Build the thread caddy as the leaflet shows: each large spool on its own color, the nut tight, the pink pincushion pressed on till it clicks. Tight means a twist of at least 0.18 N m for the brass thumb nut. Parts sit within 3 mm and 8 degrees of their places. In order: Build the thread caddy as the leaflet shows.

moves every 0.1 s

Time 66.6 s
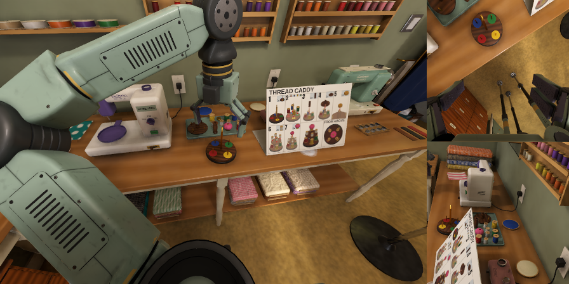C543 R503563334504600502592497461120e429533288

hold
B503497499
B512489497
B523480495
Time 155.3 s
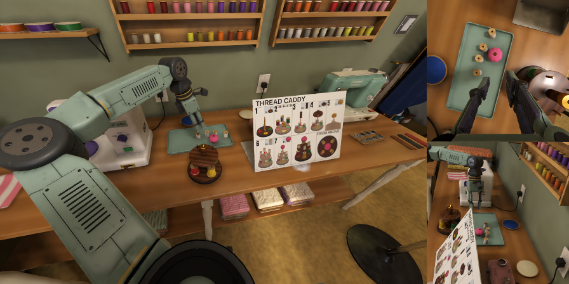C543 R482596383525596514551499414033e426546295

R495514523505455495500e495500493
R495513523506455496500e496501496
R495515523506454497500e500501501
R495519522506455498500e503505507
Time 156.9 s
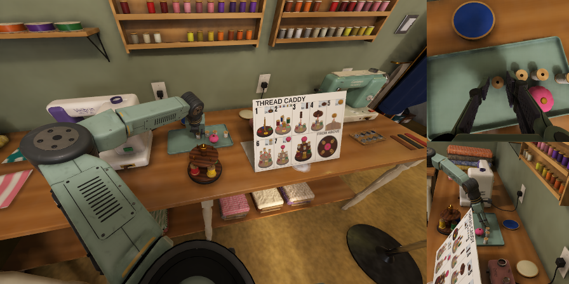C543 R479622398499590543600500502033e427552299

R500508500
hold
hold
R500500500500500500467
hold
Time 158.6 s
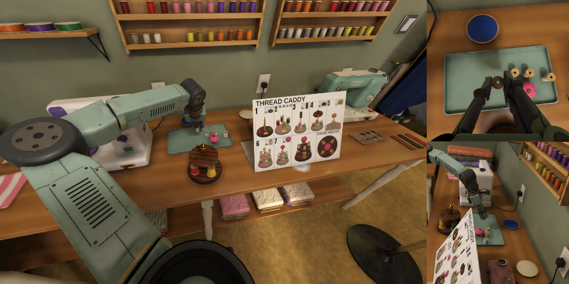C543 R479606392495590543599499513022e426547295

R505463452499474501500e495497491
R505466449499472501500e497501497
R505470448499471500500e501493497
R505474449499472500500
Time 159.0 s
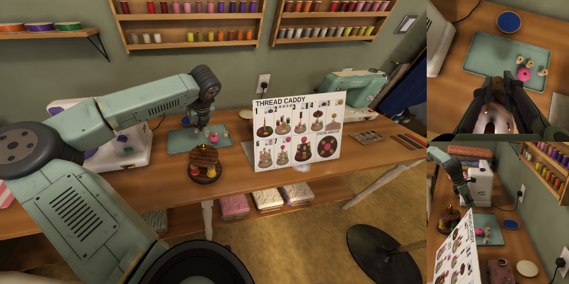C543 R482591371478590538586499551022e424546292

R505486456499476500500
R504500468498482500500
R502513482498489500500
R501519494
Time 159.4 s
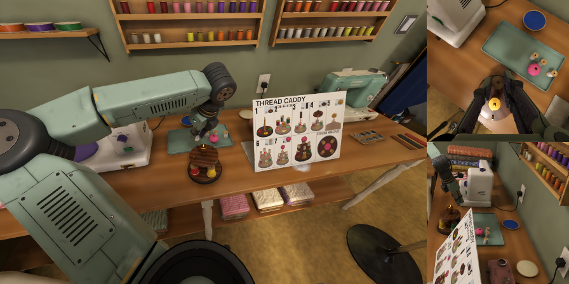C543 R483588357469590531570500571022e426539290

R500514499
R500506500
hold
hold
R501501500
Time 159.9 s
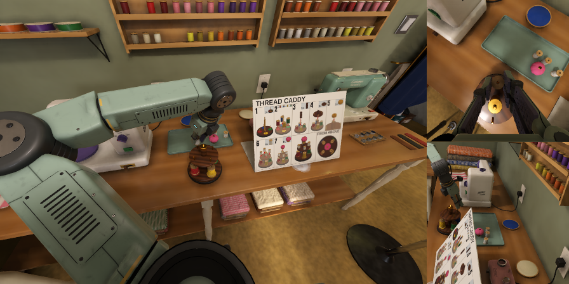C543 R483593356469590530569500572022e426541290

R501502500
R501504500
R500506500
R500510500
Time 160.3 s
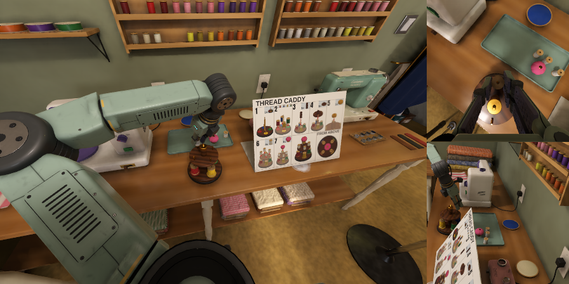C543 R484595356469590530569500572022e426541291

R500513500
R500513500
R500509500
R500504500
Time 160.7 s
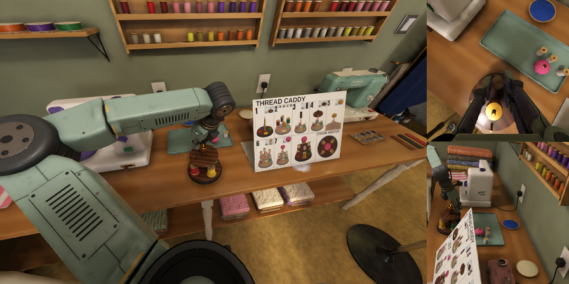C543 R484600356469590530569500572022e425543291

hold
hold
R500500500500500500510
hold
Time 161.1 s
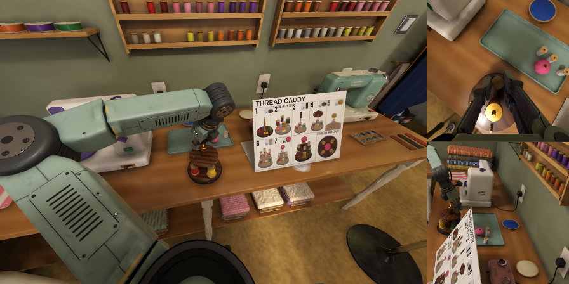C543 R484600356469590530569500572024e425543291

hold
hold
hold
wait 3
R500487500
